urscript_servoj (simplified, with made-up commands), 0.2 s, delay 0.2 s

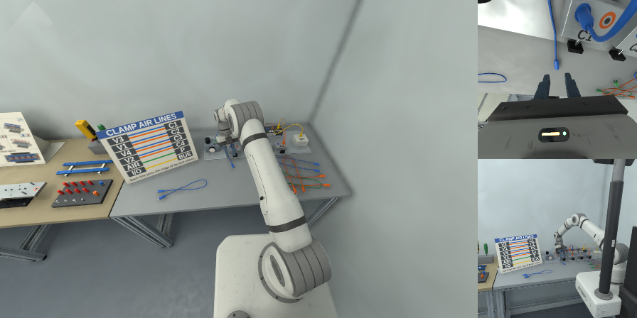R joints -18 60 66 -2 81 -3, 616 169 76, -43 -17 -88, 36 -93 0, 30. Torso joints 528. Base. Camera 1 147 755, 65 -3 -76, -4 -100 0
servoj([-0.3059, 1.0512, 1.1590, -0.0298, 1.4161, -0.0500])
rq_move(187)
set_torso([0.528])
set_base([0.000, 0.000, 0.0000])

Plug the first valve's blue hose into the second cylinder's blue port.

servoj([-0.3089, 1.1476, 1.0466, -0.0264, 1.5267, -0.0416])
set_base([0.000, 0.000, -0.0001])
